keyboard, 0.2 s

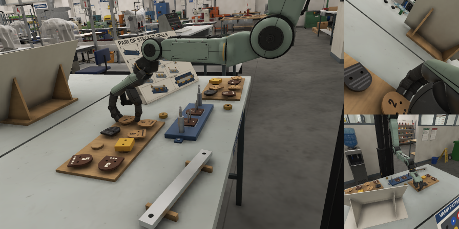R -182 339 844, 0 100 0, -94 0 34, 53, tips 20 20 149, 31 92 150, 8 92 150, -13 48 80. Base. Camera 368, -3 38 93, 100 7 0

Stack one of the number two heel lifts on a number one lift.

> x14 thumb 0 -4 0 index 0 4 0 middle 0 3 0
